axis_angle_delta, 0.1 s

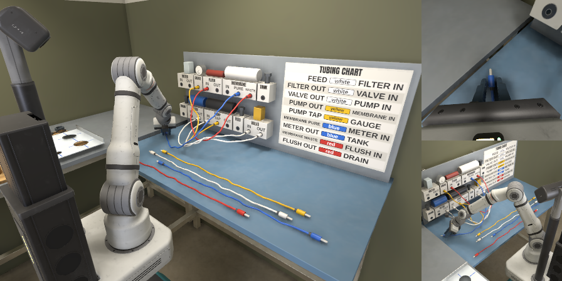R 553 384 16, 39 46 -80, 76 -65 0, 22. Camera -255 -664 531, 68 61 -40, 66 -75 -2

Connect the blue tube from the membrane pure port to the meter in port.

position: 0.0 0.0 0.0; rotation: -0.01 0.01 1.00 0.5; gripper: 0.0
